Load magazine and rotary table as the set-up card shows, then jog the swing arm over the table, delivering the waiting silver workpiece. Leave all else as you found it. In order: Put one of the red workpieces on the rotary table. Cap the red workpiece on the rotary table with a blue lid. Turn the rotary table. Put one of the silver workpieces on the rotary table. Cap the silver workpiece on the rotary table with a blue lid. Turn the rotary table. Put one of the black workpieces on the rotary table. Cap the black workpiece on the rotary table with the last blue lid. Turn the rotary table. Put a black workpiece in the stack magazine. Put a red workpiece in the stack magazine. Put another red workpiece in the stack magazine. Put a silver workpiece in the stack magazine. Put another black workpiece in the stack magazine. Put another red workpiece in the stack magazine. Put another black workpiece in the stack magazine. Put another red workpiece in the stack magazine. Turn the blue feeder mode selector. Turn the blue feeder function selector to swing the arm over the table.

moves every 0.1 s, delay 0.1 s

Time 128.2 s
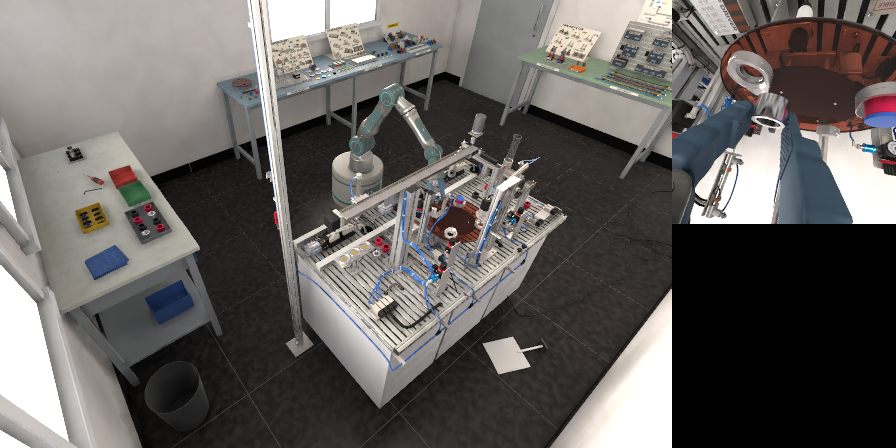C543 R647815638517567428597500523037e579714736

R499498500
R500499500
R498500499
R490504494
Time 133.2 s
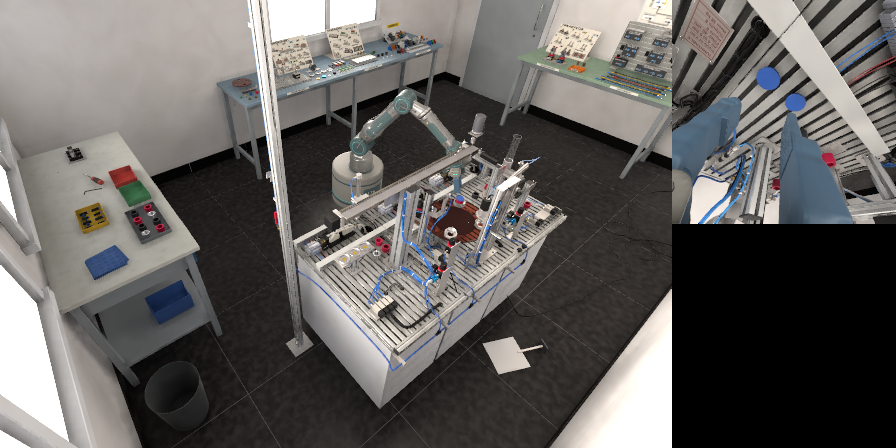C543 R690839697533594499529491595051e599725736

R520515521505487492500
R512509515504491494500
R505504507502495497500
hold
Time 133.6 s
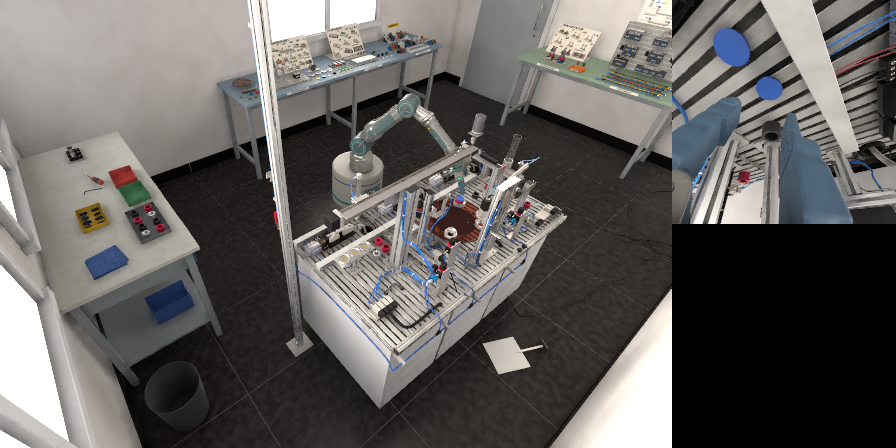C543 R697844704540591509514485598051e603728735

hold
hold
R499499500
hold
R499499500
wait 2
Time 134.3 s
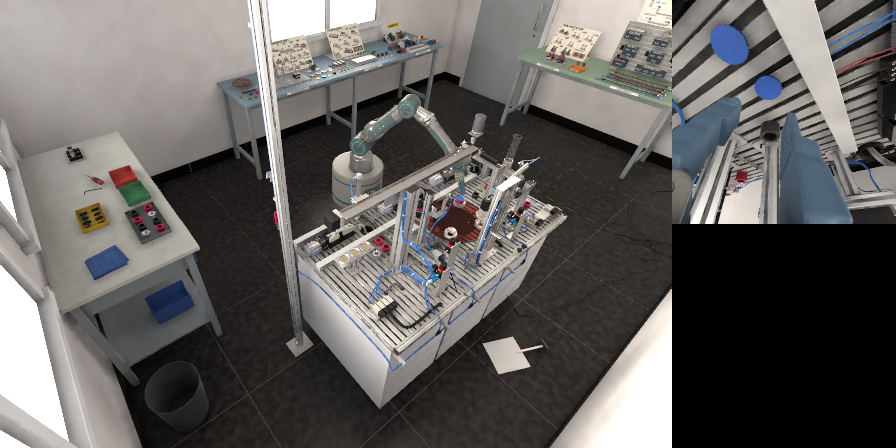C543 R697844704540591509514484598051e603728735

R499500500
R500508500
R501517501
R501522502
R500521502
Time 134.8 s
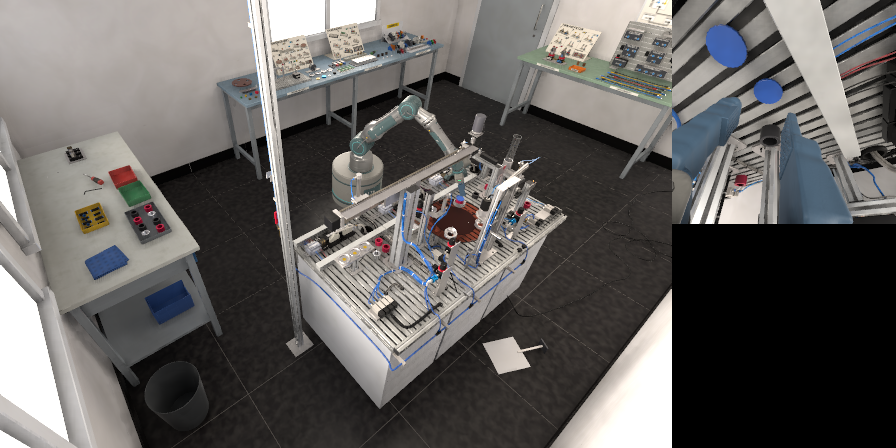C543 R698850704540591509514484598051e606731733

R500516501
R499511500
R499505500
hold
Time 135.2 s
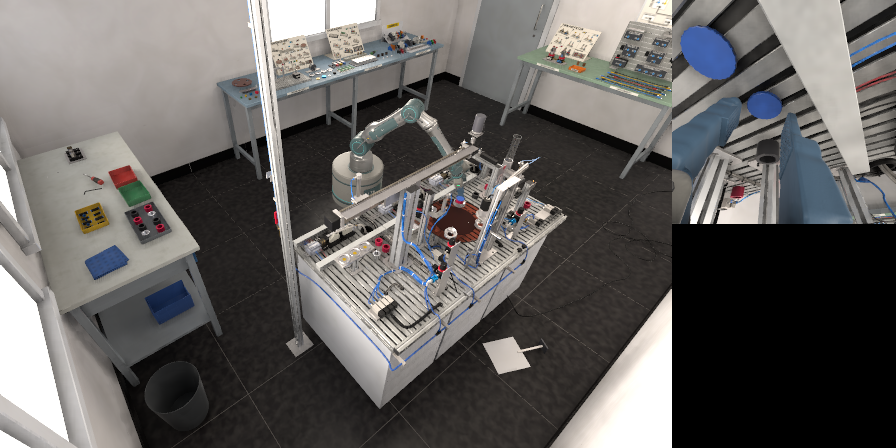C543 R698857704540591509514484598051e609734732

R498498501501500500500
hold
hold
R499499500
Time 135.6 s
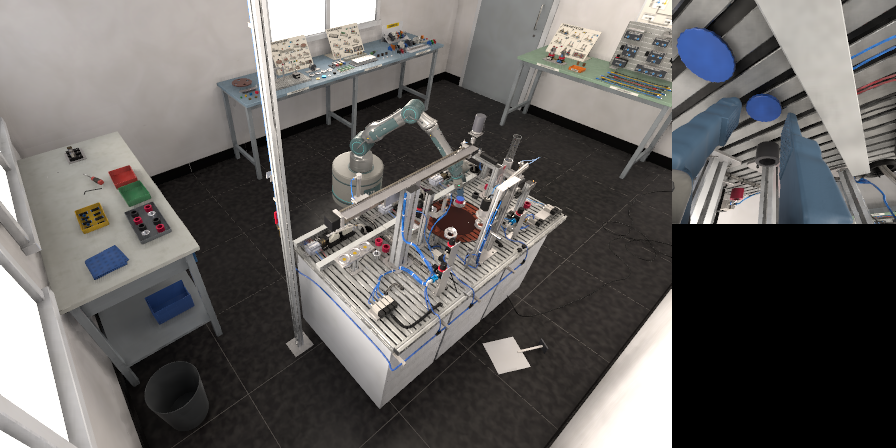C543 R698857704539591510514484598051e609734732

R499500500
R499501500
R499502500
R499502500
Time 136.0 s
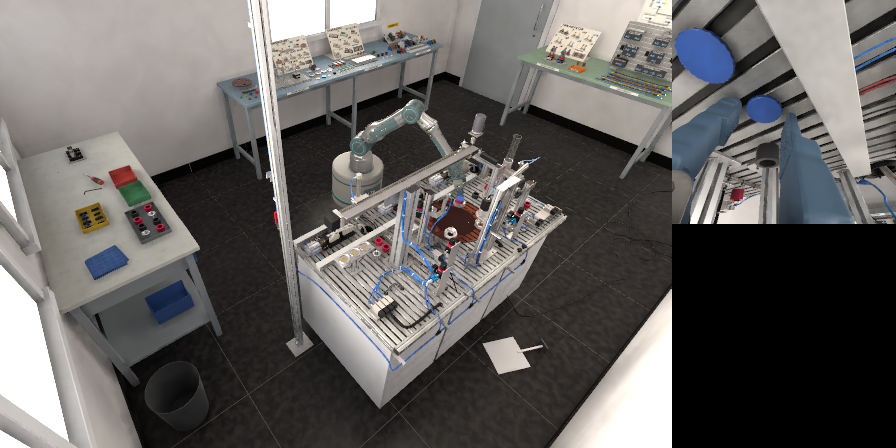C543 R698857704540591509514484598051e609734732

R499498500
hold
hold
hold
